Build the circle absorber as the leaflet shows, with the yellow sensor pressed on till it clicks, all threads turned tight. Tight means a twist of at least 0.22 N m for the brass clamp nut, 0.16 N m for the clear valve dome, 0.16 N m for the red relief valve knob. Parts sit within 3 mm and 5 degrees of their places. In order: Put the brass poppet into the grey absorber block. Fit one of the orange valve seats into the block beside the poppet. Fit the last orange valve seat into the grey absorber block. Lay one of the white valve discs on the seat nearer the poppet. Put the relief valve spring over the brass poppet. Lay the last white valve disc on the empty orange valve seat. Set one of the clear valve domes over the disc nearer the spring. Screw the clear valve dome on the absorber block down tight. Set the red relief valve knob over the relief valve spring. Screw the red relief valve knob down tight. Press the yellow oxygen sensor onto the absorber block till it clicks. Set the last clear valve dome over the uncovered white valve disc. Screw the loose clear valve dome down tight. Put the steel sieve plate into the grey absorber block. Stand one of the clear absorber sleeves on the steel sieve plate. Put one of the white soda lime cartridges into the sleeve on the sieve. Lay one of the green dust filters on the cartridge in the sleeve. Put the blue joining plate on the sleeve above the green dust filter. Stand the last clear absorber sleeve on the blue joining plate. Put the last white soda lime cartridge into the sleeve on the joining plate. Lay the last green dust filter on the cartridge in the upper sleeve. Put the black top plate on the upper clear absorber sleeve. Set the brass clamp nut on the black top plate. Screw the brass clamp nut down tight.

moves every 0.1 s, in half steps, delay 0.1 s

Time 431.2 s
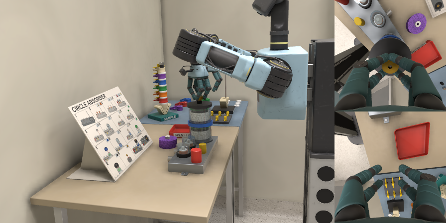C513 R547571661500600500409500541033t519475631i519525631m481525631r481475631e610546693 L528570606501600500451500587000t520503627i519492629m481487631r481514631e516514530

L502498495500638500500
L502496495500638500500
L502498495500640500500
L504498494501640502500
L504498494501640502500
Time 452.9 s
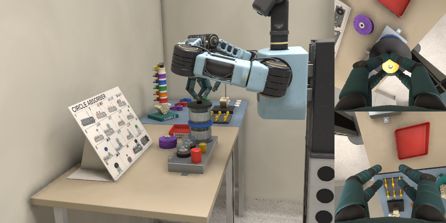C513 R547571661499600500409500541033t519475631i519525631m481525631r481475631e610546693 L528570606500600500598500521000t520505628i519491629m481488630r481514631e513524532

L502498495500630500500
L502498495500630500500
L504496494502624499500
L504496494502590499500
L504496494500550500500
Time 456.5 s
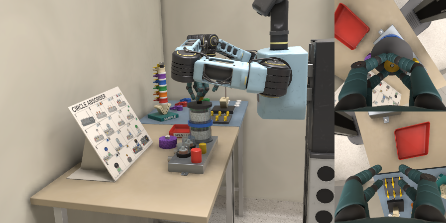C513 R547571662499600500409500541033t519475631i519525631m481525631r481475631e610546693 L528569607501600500551499414007t521506626i519483630m481484630r481520631e512529533

Lt497517503i500495501m500494501r500505500
Lt498501500m500499500r500501500
Lt499494500i500501500r500499500
Lr500498500
Lt500495500i500502500
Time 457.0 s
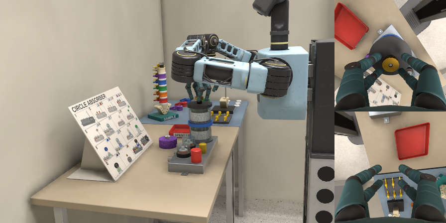C513 R547571661500600500409500541033t519475631i519525631m481525631r481475631e610546693 L528570606501600499551499414037t519528631i519475632m481476631r481525631e512529533

hold
hold
hold
hold
hold
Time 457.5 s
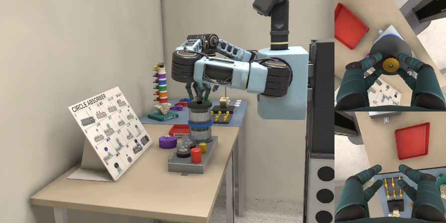C513 R547571661499600500409500541033t519475631i519525631m481525631r481475631e610546693 L528570606501600499551499414031t519523631i519477631m481476631r481524631e512529533

hold
hold
L501502497501502502500
hold
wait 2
L505474496
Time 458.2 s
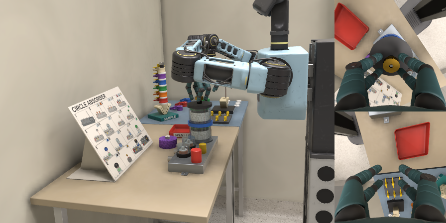C513 R547571661499600500409500541033t519475631i519525631m481525631r481475631e610546693 L528570606500600500551500414031t519523631i519477631m481476631r481524631e512529533

L503450488e507458490
L493436457500494500500e501452464
L481444421500490500500e495448423
L471466390500486500500e491464390
L465488371500486500500e491484372
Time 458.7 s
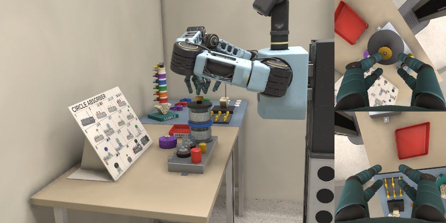C513 R547571661499600500409500541033t519475631i519525631m481525631r481475631e610546693 L526561597500600500554500416030t519523631i519477631m481476631r481524631e512521523

L464504365499486498500e495504366
L465514362499486498500
L465516362499484498500
L465518362497484499500
L465518362497484499500
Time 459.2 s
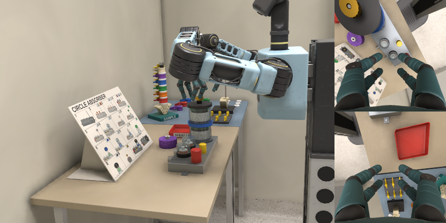C513 R547571661499600500409500541033t519475631i519525631m481525631r481475631e610546693 L517562569500600501563501422030t519523631i519477631m481476631r481524631e512524494

L465518362497484499500
L465520362498484501500e558532378
L463520363498484501500e569532382
L463522363498486501500e578530391
L466522364497486499500
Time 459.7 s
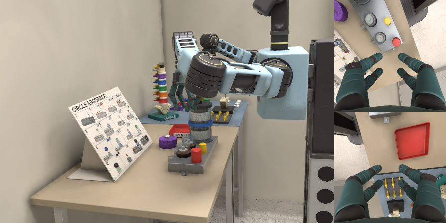C513 R547571661499600500409500541033t519475631i519525631m481525631r481475631e610546693 L509566542500600502571501430030t519523631i519477631m481476631r481524631e524531468

L469522376497486499500
L473520389497488499500
L478514413498490501500
L483512435
L490506460498496501500
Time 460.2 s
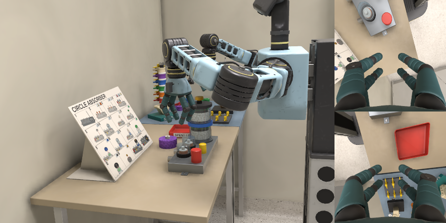C513 R547570661499600500409500541033t519475631i519525631m481525631r481475631e610546693 L503570520501600501576501435030t519523631i519477631m481476631r481524631e538536455

hold
hold
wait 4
L503500501
hold
hold
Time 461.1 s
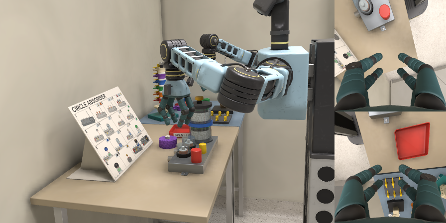C513 R547571661499600500409500541033t519475631i519525631m481525631r481475631e610546693 L502571518500600501577500436030t519523631i519477631m481476631r481524631e539536454

L503500501
hold
hold
hold
hold
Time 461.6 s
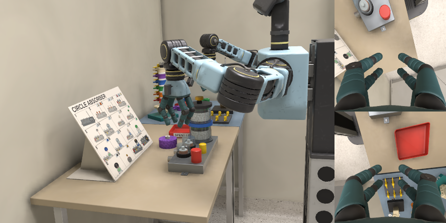C513 R547571661499600500409500541033t519475631i519525631m481525631r481475631e610546693 L502571518500600501577500436030t519523631i519477631m481476631r481524631e539536454

hold
hold
hold
hold
hold
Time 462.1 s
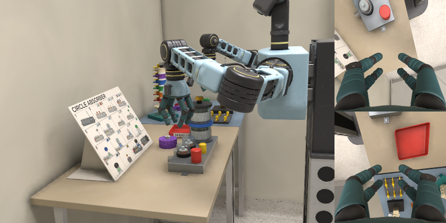C513 R547571661500600500409500541033t519475631i519525631m481525631r481475631e610546693 L502571518500600501577500436030t519523631i519477631m481476631r481524631e539536454

done
